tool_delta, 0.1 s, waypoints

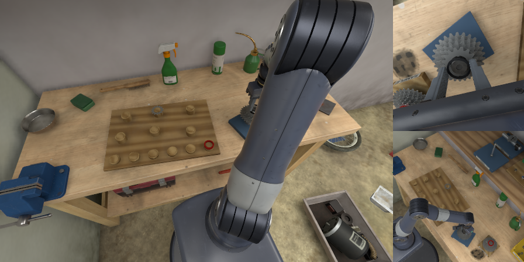R 246 543 503, -1 100 1, -97 -1 -24, 40. Camera 668, 0 82 57, 100 0 0

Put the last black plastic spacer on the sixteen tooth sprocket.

R500501500500500500494
